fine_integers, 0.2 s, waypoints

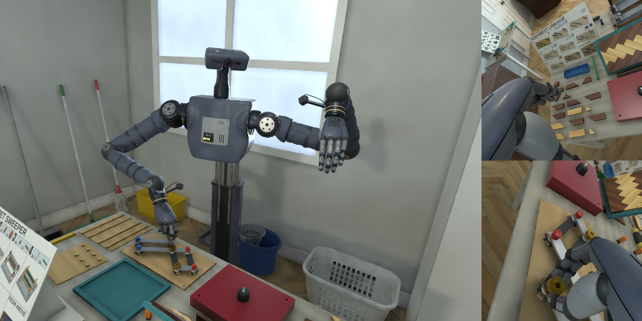R 353 -96 56, 0 0 -100, 60 80 0, 18, tips 15 29 124, 24 63 126, 7 61 125, -11 42 56, -22 42 51. L 408 454 470, 0 0 -100, -100 0 0, 96, tips 15 12 123, 21 -106 124, 4 -106 125, -13 -107 122, -28 -104 102. Base. Camera 1260 415 718, -92 -24 -30, -27 96 6
35285,-9643,5621,9931,29742,-39,1830,1534,2873,12437,2429,6269,12596,652,6136,12519,-1053,4236,5576,-2211,4189,5061,40811,45372,47032,22209,-22213,-1,9600,1502,1198,12309,2111,-10565,12424,400,-10619,12530,-1256,-10691,12154,-2816,-10436,10223,0,0,0

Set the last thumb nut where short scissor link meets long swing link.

35564,-9541,5511,9834,29900,-11,332,1759,4273,12036,2302,5443,12380,623,5728,12313,-1075,4259,5558,-2150,4141,5096,40827,45368,47055,22210,-22213,2,9600,1502,1197,12309,2111,-10565,12424,400,-10618,12530,-1256,-10691,12154,-2816,-10436,10223,2,0,0
